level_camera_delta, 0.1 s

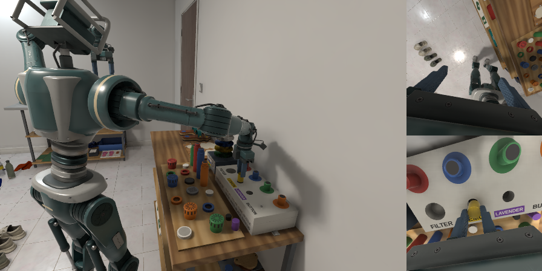R 194 456 837, 0 100 0, 29 0 -96, 26. L -524 80 1142, 0 100 0, 90 0 -44, 110. Base. Camera 583, 2 32 95, 100 -5 0

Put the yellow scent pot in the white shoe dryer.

R500501502500500500488 L500500500 B500500500
